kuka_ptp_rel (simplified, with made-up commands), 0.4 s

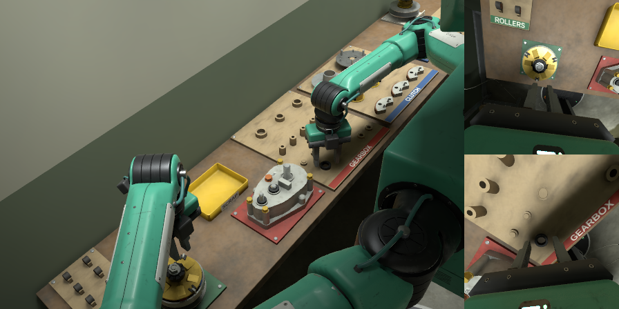R joints 72 45 -88 128 -107 89 -56, 423 -155 27, 0 0 -100, -66 -75 0, 46. L joints 94 76 -87 127 -85 95 51, 439 359 175, 0 0 -100, -1 -100 0, 19. Torso joints 610. Base. Camera -32 628 880, 54 -51 -67, -75 -66 -10

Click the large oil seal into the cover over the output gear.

R: PTP_REL {A1 -0.54, A2 -0.13, A3 -0.38, A4 -0.40, A5 -0.68, A6 -0.36, A7 0.06}
R: GRIP(16.0)
